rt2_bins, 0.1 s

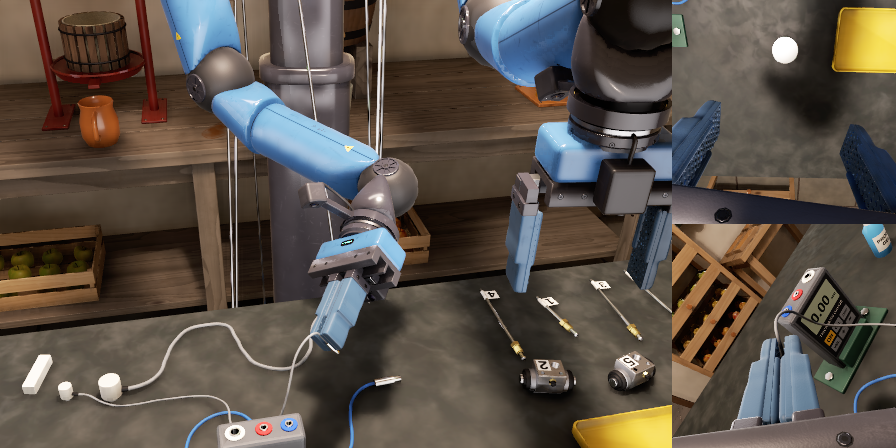R 584 12 170, 88 -37 -30, -47 -72 -51, 5. L 682 216 312, 0 0 -100, 0 100 0, 94. Camera 1141 -13 633, -86 5 -51, 5 100 1

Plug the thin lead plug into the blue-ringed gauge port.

0 135 128 130 114 124 132 254 128 128 128 128 128 128 0
